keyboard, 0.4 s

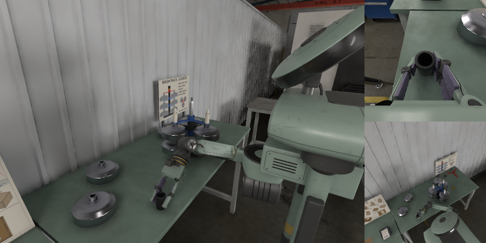R -70 534 615, -41 62 -67, -85 0 52, 35. Base. Camera 568, 1 33 94, 100 -2 0

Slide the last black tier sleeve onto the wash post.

> d9 r56 w36 e5 x11
